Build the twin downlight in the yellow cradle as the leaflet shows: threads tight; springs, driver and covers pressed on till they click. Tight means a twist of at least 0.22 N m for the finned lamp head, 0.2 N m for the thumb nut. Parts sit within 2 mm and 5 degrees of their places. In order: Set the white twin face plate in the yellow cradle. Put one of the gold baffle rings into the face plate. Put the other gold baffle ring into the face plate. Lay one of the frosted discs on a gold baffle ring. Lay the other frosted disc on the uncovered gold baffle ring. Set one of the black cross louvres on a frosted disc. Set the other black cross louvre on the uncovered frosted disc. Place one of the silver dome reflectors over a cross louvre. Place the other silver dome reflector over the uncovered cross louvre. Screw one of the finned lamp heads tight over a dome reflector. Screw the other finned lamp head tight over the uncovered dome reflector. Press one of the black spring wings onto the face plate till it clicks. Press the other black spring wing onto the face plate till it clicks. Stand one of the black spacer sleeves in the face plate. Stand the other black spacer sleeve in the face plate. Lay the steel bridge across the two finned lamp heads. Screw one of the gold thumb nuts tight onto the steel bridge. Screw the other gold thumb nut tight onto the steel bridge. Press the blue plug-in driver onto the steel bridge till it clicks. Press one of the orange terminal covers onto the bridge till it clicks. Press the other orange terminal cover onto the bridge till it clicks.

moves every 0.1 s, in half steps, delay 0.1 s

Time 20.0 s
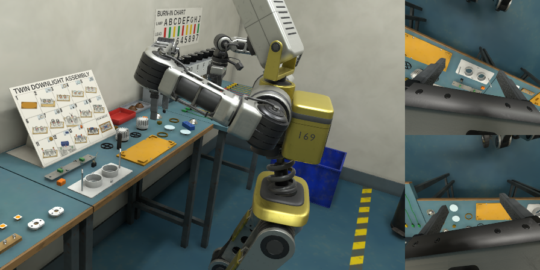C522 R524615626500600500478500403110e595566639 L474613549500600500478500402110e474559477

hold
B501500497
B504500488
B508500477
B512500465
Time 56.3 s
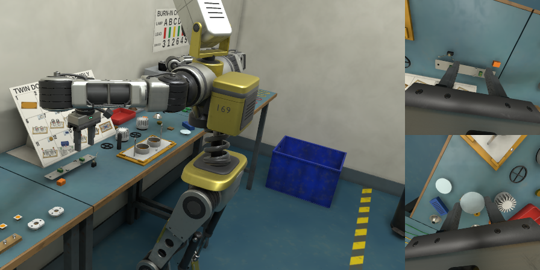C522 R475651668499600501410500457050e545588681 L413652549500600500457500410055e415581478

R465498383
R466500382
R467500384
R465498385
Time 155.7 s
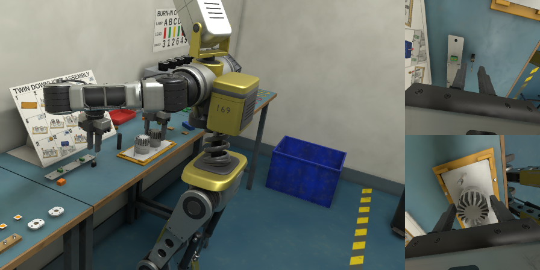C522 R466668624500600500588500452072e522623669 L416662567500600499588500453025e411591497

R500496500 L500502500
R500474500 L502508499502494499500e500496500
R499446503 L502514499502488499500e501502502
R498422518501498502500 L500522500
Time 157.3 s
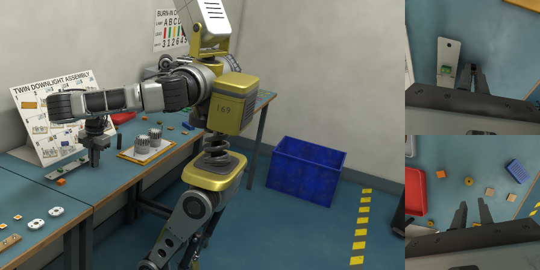C522 R467653687500600508600500506025e539597680 L417678567500600500591500458010e412598499

R500510620507468502500
R498510621507468502500
R498508619507468502500
R497508613507468502500
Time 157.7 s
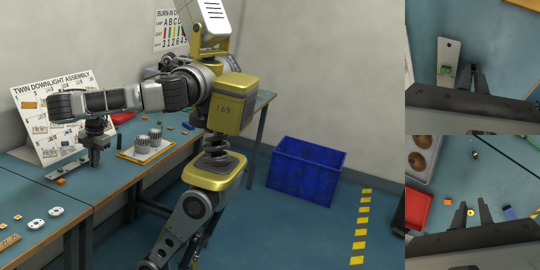C522 R467655713496599511596500529025e536598680 L417678567500600500591500458009e412598499

R497510602505472502500
R498518572504480500500
R498524537504488500500
R497518514
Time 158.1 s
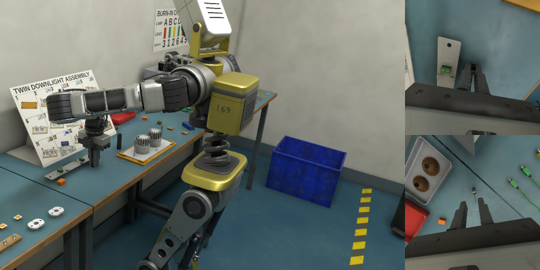C522 R467657735493599513588500547025e526600680 L416678567500600500591500458009e412598499

hold
R497502499500500500500
hold
hold
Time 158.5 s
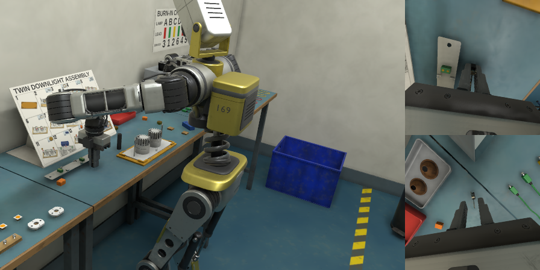C522 R467660737492599514587500549025e524601680 L416678567500600500591500458009e412598499

R500500500 L500474500
L503446501
L509418505
L519406516
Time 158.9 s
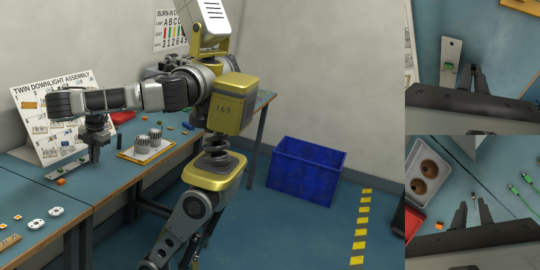C522 R467660737492599514587500549025e524601680 L417673567500600500591500458009e411596498

L544420536
L571444556e493476565
L587462567e498482587
L592474571
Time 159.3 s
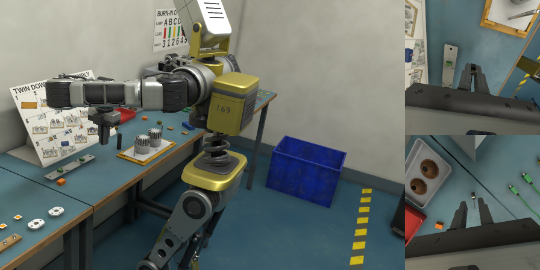C522 R467660736492599514587500549025e524601680 L426656575500600500591500458009e410588505

L593480573
L591480574500502500500
L592478571
L592480571
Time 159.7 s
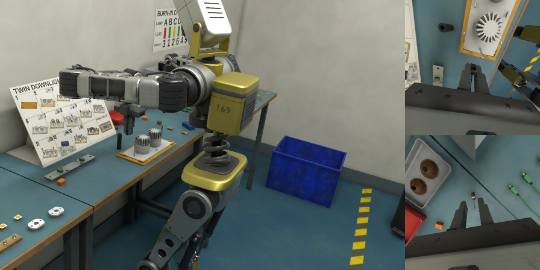C522 R467660736492599514587500549025e524601680 L446651590500600500591500458009e412587527

L591486572
L585498568502502499500
L562528549
L537560528
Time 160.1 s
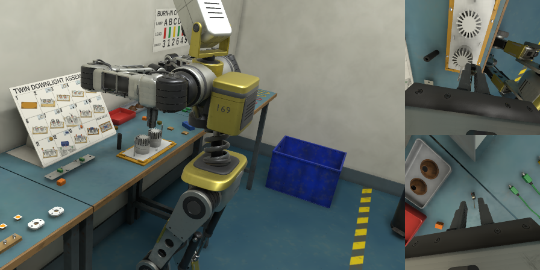C522 R467660737492599514587500549025e524601680 L466648606500600500590500457009e422587548

L516576513
L504578505
L500560500
L500538500
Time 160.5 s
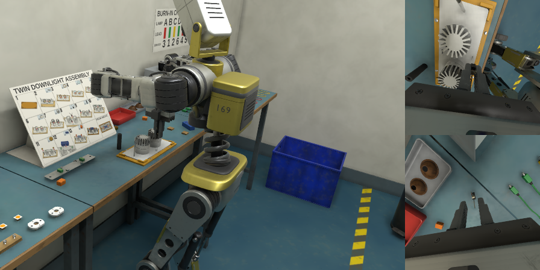C522 R467660737492599514587500549025e524601680 L471662610500600500590500457009e427595553

L500518500
hold
hold
hold
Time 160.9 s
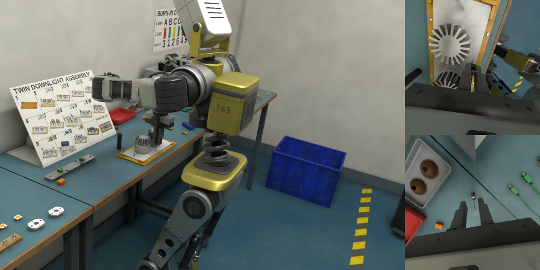C522 R467660737492599514587500549025e524601680 L471668610500600500590500456009e428598553

L497512499
L497522499
L499522498
L500516500
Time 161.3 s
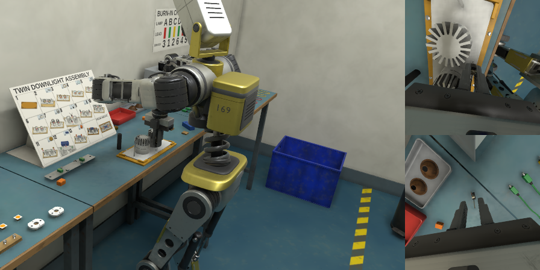C522 R467660737492599514587500549025e524601680 L470671609500600500590500457009e428599553

L500514500
L500512500
hold
L500502500
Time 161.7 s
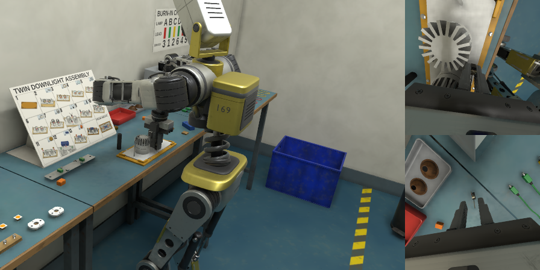C522 R467660737492599514587500549025e524601680 L471674609500600500590500457009e429601553

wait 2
L500502500
L500506500
L500510500
L500510500
